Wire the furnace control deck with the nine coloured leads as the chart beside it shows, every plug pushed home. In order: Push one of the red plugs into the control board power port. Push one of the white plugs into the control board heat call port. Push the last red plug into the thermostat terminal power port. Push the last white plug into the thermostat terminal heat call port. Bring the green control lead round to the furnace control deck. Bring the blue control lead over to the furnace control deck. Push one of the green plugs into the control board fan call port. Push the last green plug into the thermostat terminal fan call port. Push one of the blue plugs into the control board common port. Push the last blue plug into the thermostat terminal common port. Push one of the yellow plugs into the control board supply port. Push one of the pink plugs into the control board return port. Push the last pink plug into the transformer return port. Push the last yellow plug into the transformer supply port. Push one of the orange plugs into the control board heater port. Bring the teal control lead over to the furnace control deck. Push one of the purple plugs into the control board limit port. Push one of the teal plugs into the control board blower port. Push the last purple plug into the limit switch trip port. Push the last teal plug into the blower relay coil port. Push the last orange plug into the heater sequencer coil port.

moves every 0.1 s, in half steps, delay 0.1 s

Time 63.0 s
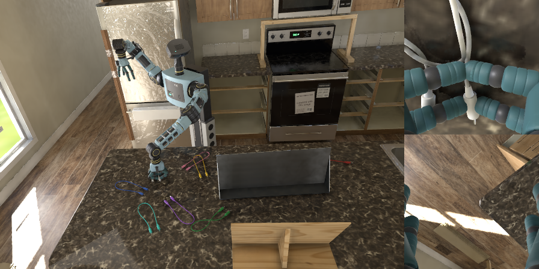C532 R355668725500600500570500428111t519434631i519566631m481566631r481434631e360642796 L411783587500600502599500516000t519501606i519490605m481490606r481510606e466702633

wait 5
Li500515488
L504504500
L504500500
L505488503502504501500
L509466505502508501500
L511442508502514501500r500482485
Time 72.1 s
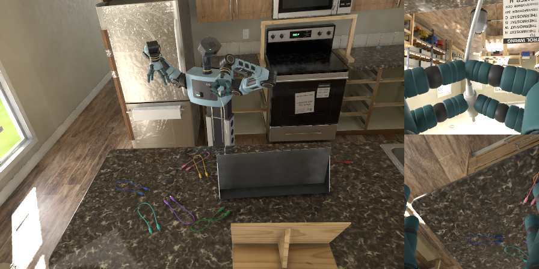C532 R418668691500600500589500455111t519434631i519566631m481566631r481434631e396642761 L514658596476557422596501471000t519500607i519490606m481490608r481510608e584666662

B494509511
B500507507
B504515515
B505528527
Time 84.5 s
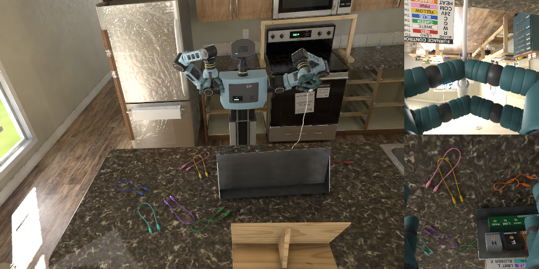C532 R500668642500600500600500493111t519434631i519566631m481566631r481434631e456642697 L625658591509557418599501511000t519500608i519489608m481495606r481504606e668666682

hold
hold
hold
hold
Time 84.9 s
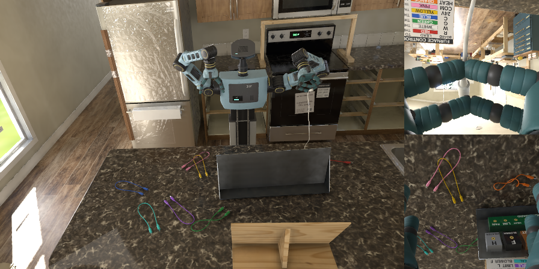C532 R500668642500600500600500493111t519434631i519566631m481566631r481434631e456642697 L625658591509557418599501511000t519500608i519489608m481495606r481504606e668666682

hold
hold
hold
hold
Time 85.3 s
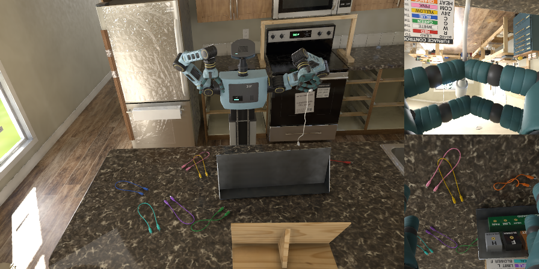C532 R500668642500600500600500493111t519434631i519566631m481566631r481434631e456642697 L625658591509557418599501511000t519500608i519489608m481495606r481504606e668666682

hold
hold
hold
hold
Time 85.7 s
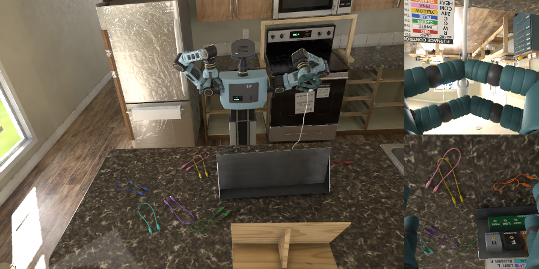C532 R500668642500600500600500493111t519434631i519566631m481566631r481434631e456642697 L625658591509557418599501511000t519500608i519489608m481495606r481504606e668666682

hold
hold
hold
hold
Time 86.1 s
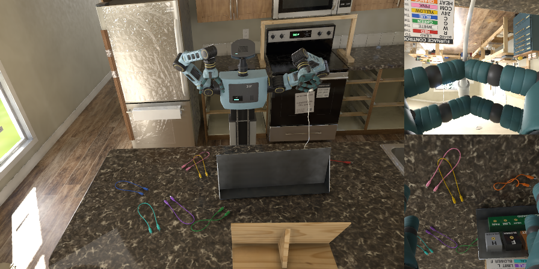C532 R500668642500600500600500493111t519434631i519566631m481566631r481434631e456642697 L625658591509557418599500511000t519500608i519489608m481495606r481504606e668666682

hold
hold
hold
hold
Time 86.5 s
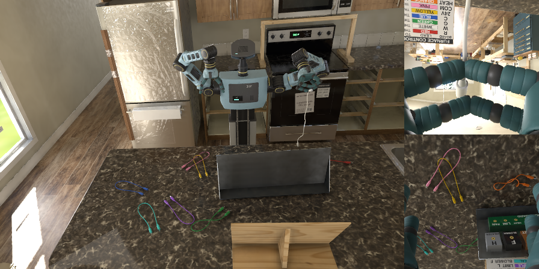C532 R500668642500600500600500493111t519434631i519566631m481566631r481434631e456642697 L625659591509557418599500511000t519500608i519489608m481495606r481504606e668666682

hold
hold
hold
hold
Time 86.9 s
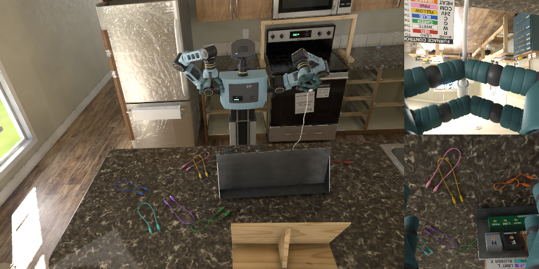C532 R500668642500600500600500493111t519434631i519566631m481566631r481434631e456642697 L625659591509557418599501511000t519500608i519489608m481495606r481504606e668666682

hold
hold
hold
hold
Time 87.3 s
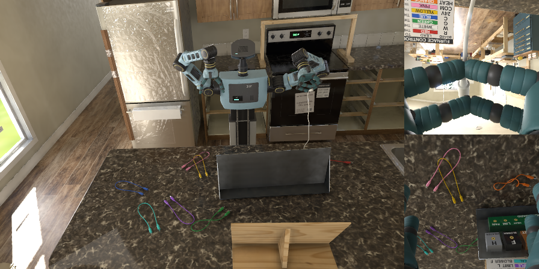C532 R500668642500600500600500493111t519434631i519566631m481566631r481434631e456642697 L625658591509557418599501511000t519500608i519489608m481495606r481504606e668666682

hold
hold
hold
hold
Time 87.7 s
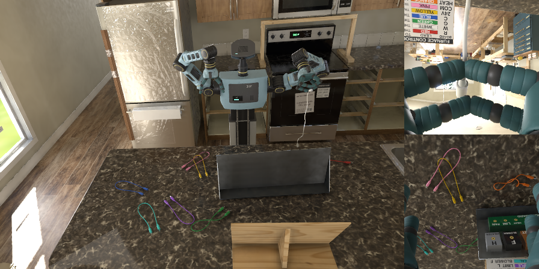C532 R500668642500600500600500493111t519434631i519566631m481566631r481434631e456642697 L625658591509557418599501511000t519500608i519489608m481495606r481504606e668666682

hold
hold
hold
hold
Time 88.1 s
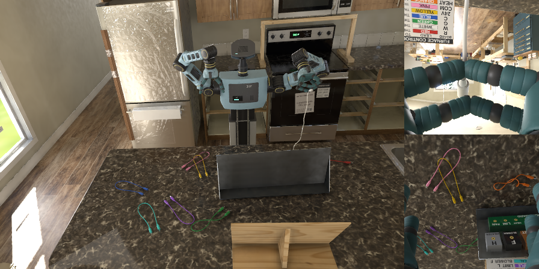C532 R500668642500600500600500493111t519434631i519566631m481566631r481434631e456642697 L625658591509557418599500511000t519500608i519489608m481495606r481504606e668666682

hold
hold
hold
hold
